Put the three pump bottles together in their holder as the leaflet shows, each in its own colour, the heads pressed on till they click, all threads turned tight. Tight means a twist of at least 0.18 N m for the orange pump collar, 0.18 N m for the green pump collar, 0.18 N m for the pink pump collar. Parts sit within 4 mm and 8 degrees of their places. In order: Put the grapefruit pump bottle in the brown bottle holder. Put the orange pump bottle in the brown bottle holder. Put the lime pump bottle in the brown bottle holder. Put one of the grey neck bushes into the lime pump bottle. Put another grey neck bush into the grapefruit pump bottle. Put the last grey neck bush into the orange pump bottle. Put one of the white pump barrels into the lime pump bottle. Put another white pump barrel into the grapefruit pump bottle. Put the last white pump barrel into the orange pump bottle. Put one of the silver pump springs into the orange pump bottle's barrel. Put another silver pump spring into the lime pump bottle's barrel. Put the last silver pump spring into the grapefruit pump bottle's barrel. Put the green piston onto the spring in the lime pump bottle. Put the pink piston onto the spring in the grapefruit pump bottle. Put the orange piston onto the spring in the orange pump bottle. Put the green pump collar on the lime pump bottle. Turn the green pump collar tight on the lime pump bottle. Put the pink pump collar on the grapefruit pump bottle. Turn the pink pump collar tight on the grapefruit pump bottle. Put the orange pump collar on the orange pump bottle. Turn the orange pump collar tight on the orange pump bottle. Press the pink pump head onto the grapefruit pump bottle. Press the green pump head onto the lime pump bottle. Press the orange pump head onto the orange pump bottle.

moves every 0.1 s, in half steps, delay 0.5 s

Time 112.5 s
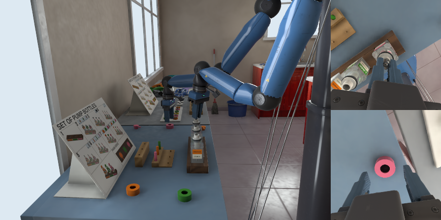C514 R503614614500600500536500593066e574539579 L535588538489598513578501563012e591551470

hold
hold
hold
hold
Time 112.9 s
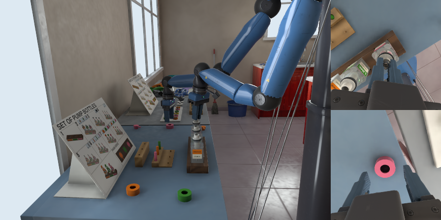C514 R503614614500600500536500593066e574539579 L535589538489598513578501563015e591551470

hold
L493492497
L481484493502498500509
L457484487502492500500
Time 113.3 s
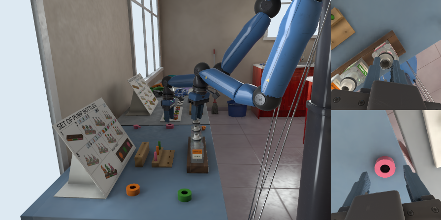C514 R503614614500600500536500593066e574539579 L535589538489598513578501563023e591551470

L434494481500488500500
L415516474500486502500
L404534471500484502500
L404546469500484502500
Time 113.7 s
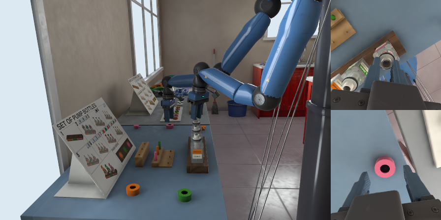C514 R503614614500600500536500593066e574539579 L533587537489598514577500563023e590551470

L404550469502484502500
L408548471503484504500
L419544475503486504500
L440532482500490502500
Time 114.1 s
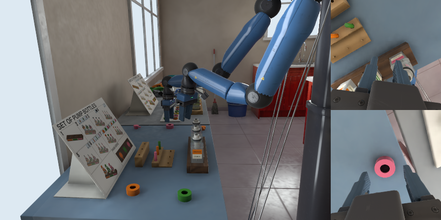C514 R503614614500600500536500593066e574539579 L515590532487598513570500571032e582548472

L462520488500494502500
L483510495
L495502497
hold
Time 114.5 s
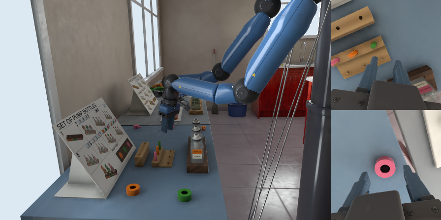C514 R503614614500600500536500593066e574539579 L495601526484598513562499579032e571543474

hold
L502510500
L500520500
L500534500
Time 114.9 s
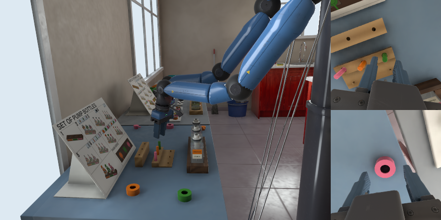C514 R503614614500600500536500593066e574539579 L490604524484598513560500580032e567541474

L500542500500498500468
L502536500
L500524500
hold
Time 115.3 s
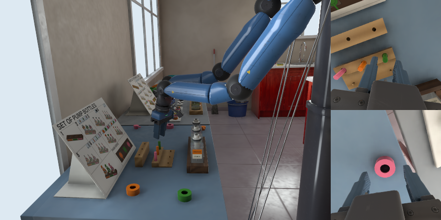C514 R503614614500600500536500593066e574539579 L490606524483598513560500580032e567541474

L502502498
hold
hold
hold
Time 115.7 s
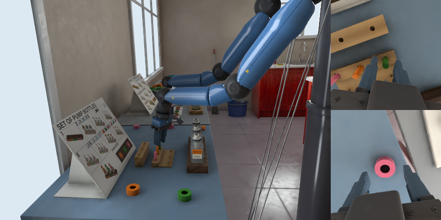C514 R503614614500600500536500593066e574539579 L489614524483598512559500581029e566540475

L500500500
hold
hold
L500492500
L502480500
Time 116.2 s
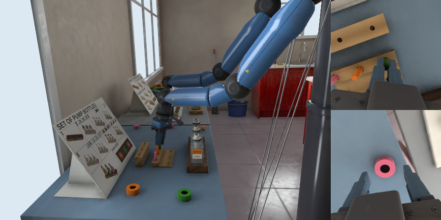C514 R503614614500600500536500593066e574539579 L490614524483598512559500581011e566540475

L504464499
L512452498
L529442491
L548436486
L568434481
L582434478
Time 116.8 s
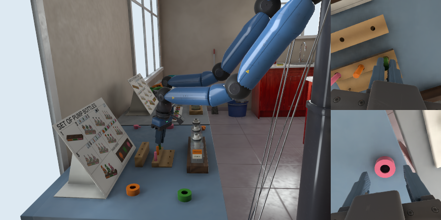C514 R503614614500600500536500593066e574539579 L490610524483598512559500581011e567541475

L587434475
L587434475
L587438477
L584446478
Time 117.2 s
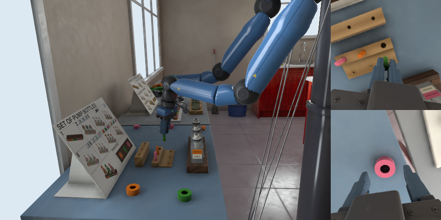C514 R503614614500600500536500593066e574539579 L500596521483598513559500581011e577547470

L572468480
L556490483
L533506490
L514512498
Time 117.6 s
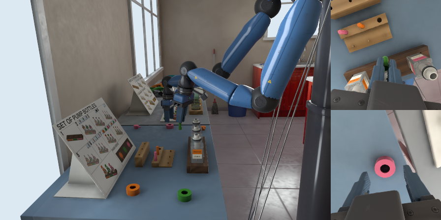C514 R503614614500600500536500593066e574539579 L519582515483598513559500581011e589552463

L504510499
hold
hold
hold
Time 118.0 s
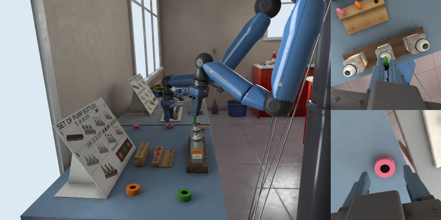C514 R503614614500600500536500593066e574539579 L531578512483598512559500581011e597554458

hold
L500500500
L500502500
L500506500
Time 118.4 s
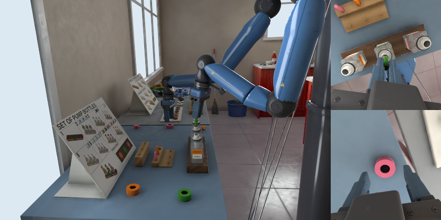C514 R503614614500600500536500593066e574539579 L532579512483598512559500581011e598554458

L500510500
L500510500
L500510500
L502510500
L502510500
L500510500
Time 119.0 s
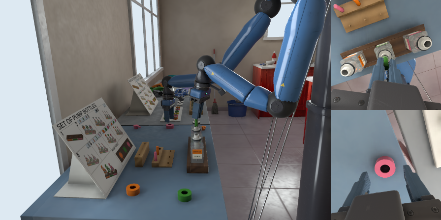C514 R503614614500600500536500593066e574539579 L532580512483598512559500581011e598554457

L500508500
L500508500
L500510500
L500510500
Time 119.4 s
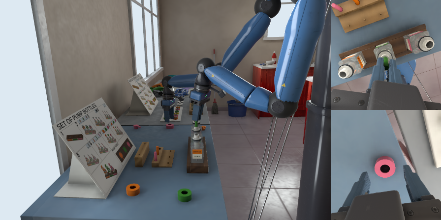C514 R503614614500600500536500593066e574539579 L532583512483598512559500581011e599554457

L502510500500502500512
hold
hold
L500500500
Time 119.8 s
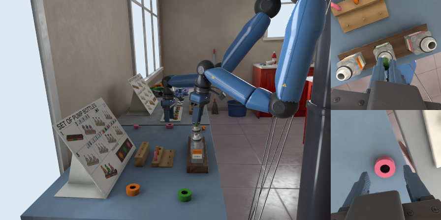C514 R503614614500600500536500593066e574539579 L532585512483598512559500581011e599555456

hold
hold
hold
hold
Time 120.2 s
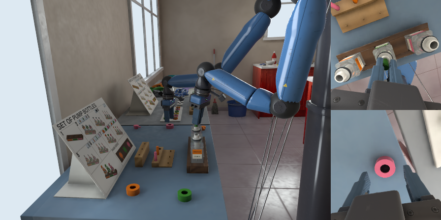C514 R503614614500600500536500593066e574539579 L532587512484598512560500580023e600555456

hold
L500486500
L498472498
L487460494500498500500
L470458489500494500509
L446482479500490500500
L426512472500488500500
L414540468500486500500
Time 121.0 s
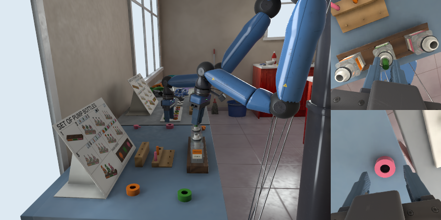C514 R503614614500600500536500593066e574539579 L532584512484598513560500580023e599554457

L409558464500486500500
L409566464498484500500
L411566464498484502500
L415562465500486502500
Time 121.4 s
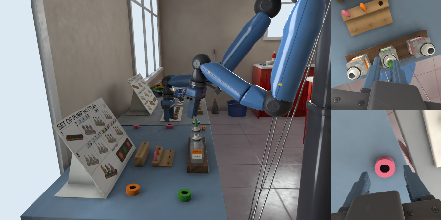C514 R503614614500600500536500593066e574539579 L525578509483598512556500583023e594554459

L422558470500488502500
L441542477500490502500
L463526486500494502500
L483512493
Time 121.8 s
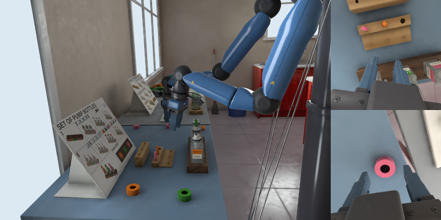C514 R503614614500600500536500593066e574539579 L503592501482598509545500589032e582551461

hold
hold
hold
hold
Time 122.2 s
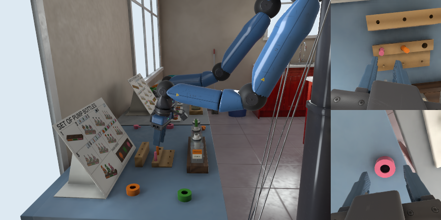C514 R503614614500600500536500593066e574539579 L487603495481598508537500593032e573547462

hold
L500510500500498500500
L500522500
L500534500
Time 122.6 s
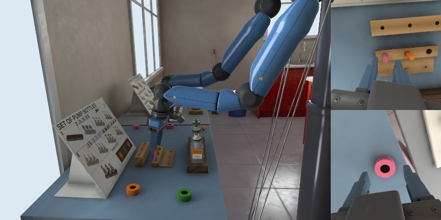C514 R503614614500600500536500593066e574539579 L486604494481598508537500593032e573547462

L500542500500500500468
L500538500
L500524500
L500512500
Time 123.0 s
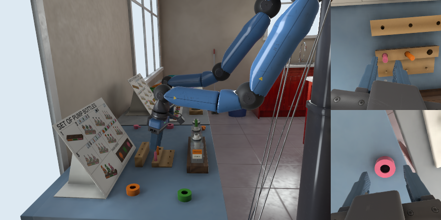C514 R503614614500600500536500593066e574539579 L486606494481598508536500593032e573547462

hold
hold
hold
hold
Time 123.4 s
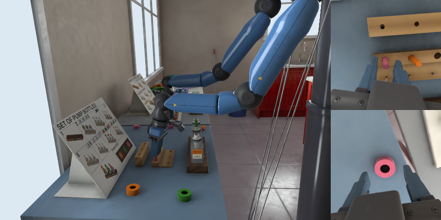C514 R503614614500600500536500593066e574539579 L486614494481598508536500593029e572547462

hold
L500490500
L502478500
L505464503500502500500
L510450509
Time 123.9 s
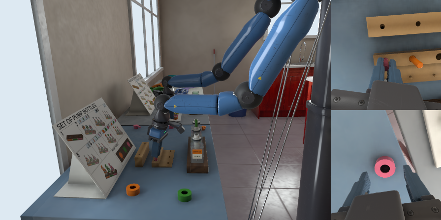C514 R503614614500600500536500593066e574539579 L486615494481598508536500593011e572547462

L524444522500508500500
L543446537500514498500
L561450553500518498500
L572450567500522498500
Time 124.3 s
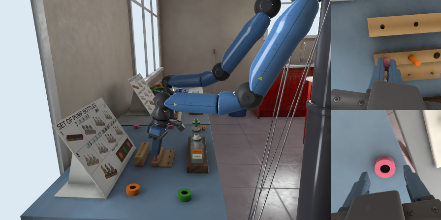C514 R503614614500600500536500593066e574539579 L486610494481598508537500593011e573547462

L579452572500524498500
L581452572500526498500
L581454572500526500500
L579452572500526500500
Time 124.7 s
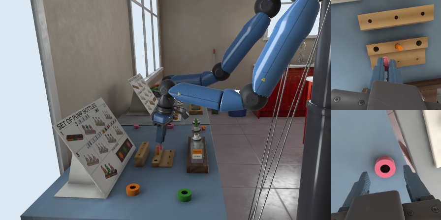C514 R503614614500600500536500593066e574539579 L495598502482598509545500589011e578549463

L581454572500524498500
L579458570502524498500
L569472563502522500500
L557488551500518500500
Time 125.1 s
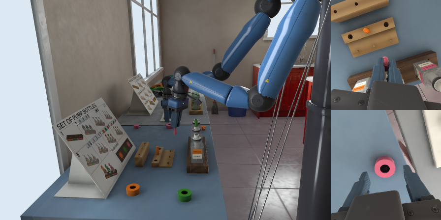C514 R503614614500600500536500593066e574539579 L513587518483598512561501579011e585551466

L538500532500512500500
L517508515
L505508505502502498500
hold
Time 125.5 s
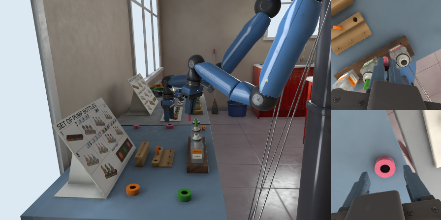C514 R503614614500600500536500593066e574539579 L529579533486598515574500567011e589551470

L500500500
hold
hold
L502502500
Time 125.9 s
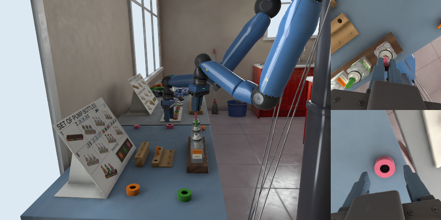C514 R503614614500600500536500593066e574539579 L535579538487598516578500563011e590551471

L502504500
L502506500
L500508500
L500510500
L500510500
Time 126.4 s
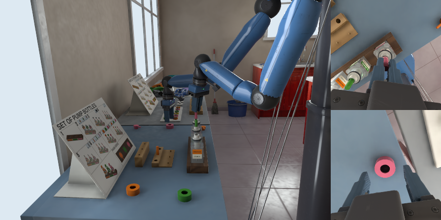C514 R503614614500600500536500593066e574539579 L535580538488598516578500562011e590551471

L500508500
L500508500
L500510498
L500510498
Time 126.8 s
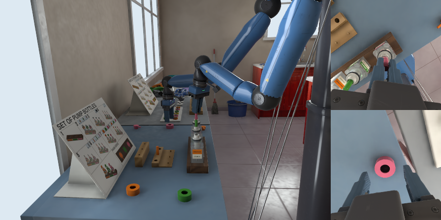C514 R503614614500600500536500593066e574539579 L535581538488598516578500562011e590551471

L500510500
L502510500
L502510500
L500508500500500500512
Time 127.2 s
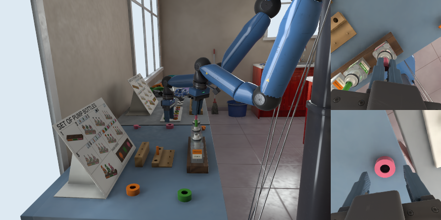C514 R503614614500600500536500593066e574539579 L535584538488598516578500562011e591551470

L500504500
hold
hold
hold
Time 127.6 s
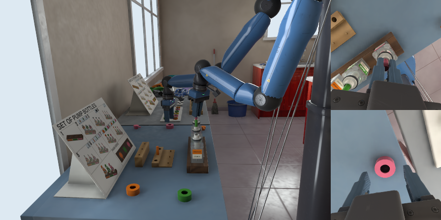C514 R503614614500600500536500593066e574539579 L535586538487598516578500562011e591551469

hold
L502490500
L500476498
L491462495500498500500
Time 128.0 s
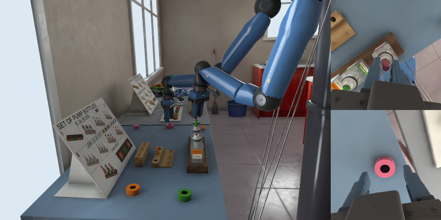C514 R503614614500600500536500593066e574539579 L535587538488598516578500562023e591551469

L480454489500494500509
L462470476500488500500
L443494465498482500500
L428522455498476500500
L421544450500474500500
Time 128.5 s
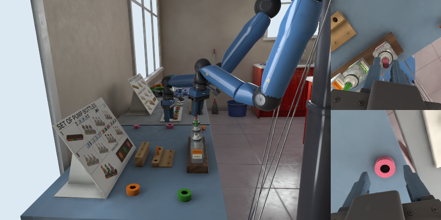C514 R503614614500600500536500593066e574539579 L534582537487598516578500563023e590551470

L421554450500474500500
L421556450500474500500
L421556450500474502500
L421554450500474502500
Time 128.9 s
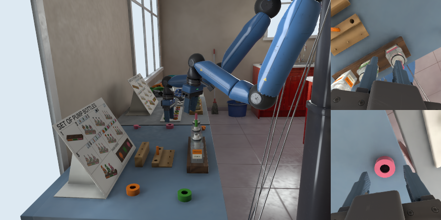C514 R503614614500600500536500593066e574539579 L524579532486598514571500571032e587550471

L425552454500476502500
L432546459500478502500
L450534470498484502500
L470522481498490502500
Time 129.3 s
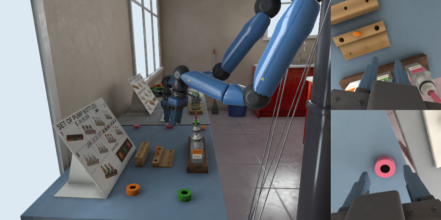C514 R503614614500600500536500593066e574539579 L504593519483598511553500585032e579548468

L486510490500494502500
hold
hold
hold
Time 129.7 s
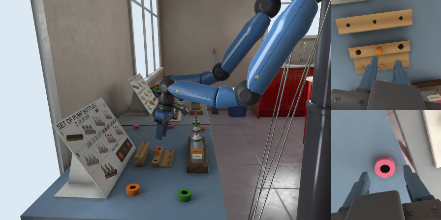C514 R503614614500600500536500593066e574539579 L490603510482598508539500592032e571545468

hold
L500510500
L500520500
L500534500
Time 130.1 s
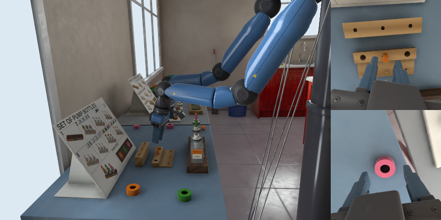C514 R503614614500600500536500593066e574539579 L488604509481598508536500593032e571545468

L500542500500500500468
L500536500
L500522500
L500510500
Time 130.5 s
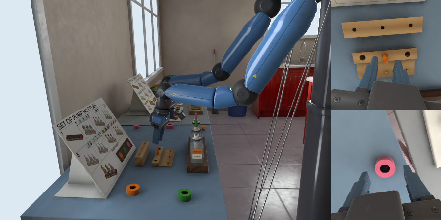C514 R503614614500600500536500593066e574539579 L488606509481598507536500593032e570545468

hold
L502500500
hold
hold
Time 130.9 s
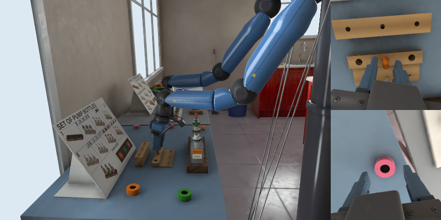C514 R503614614500600500536500593066e574539579 L488614509481598507536500593031e570544469

L500500500
hold
hold
L500490500
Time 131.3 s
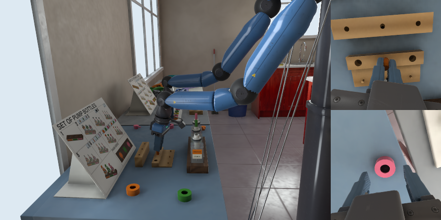C514 R503614614500600500536500593066e574539579 L488615509480598507536500593011e570544469

L500480500
L504464497
L511450494
L528442485
L546440474
L565438463
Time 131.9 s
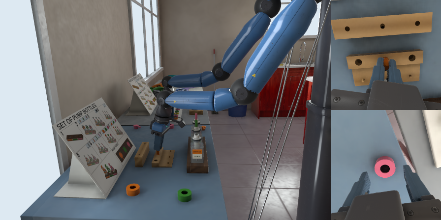C514 R503614614500600500536500593066e574539579 L488613509480598508536500593011e570544469

L578436455
L583436452
L583438452
L583442452
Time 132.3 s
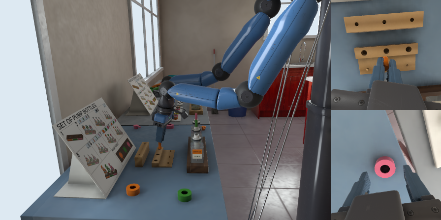C514 R503614614500600500536500593066e574539579 L494600506480598508536500593011e577548465

L582448454
L570466460
L557486466
L537502480
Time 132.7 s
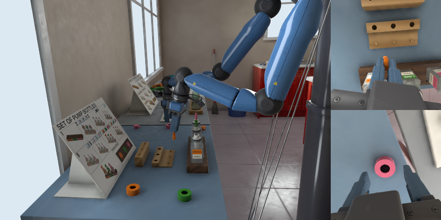C514 R503614614500600500536500593066e574539579 L511586496480598508536500593011e591553457

L519510491
L506510497
hold
hold
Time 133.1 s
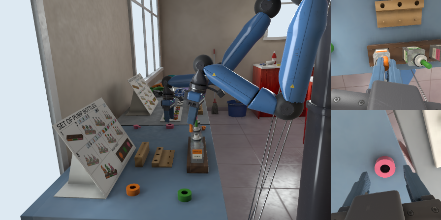C514 R503614614500600500536500593066e574539579 L527578487480598508536500593011e603555451

hold
hold
L500500498
L500502498
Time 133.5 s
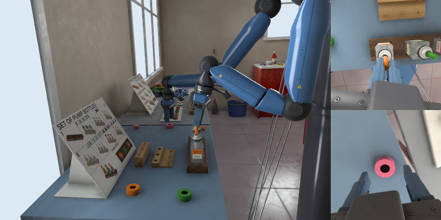C514 R503614614500600500536500593066e574539579 L529579485481598508536500593011e606555450

L500506500500500502500
L500510500
L502510500
L502510500
L500510500
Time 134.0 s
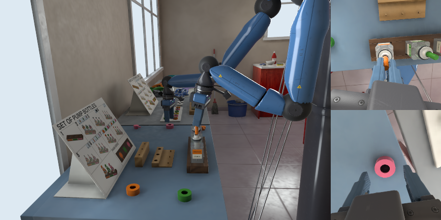C514 R503614614500600500536500593066e574539579 L529580485481598508536500593011e606555450

L500510500
L500508500
L500508500
L500510500
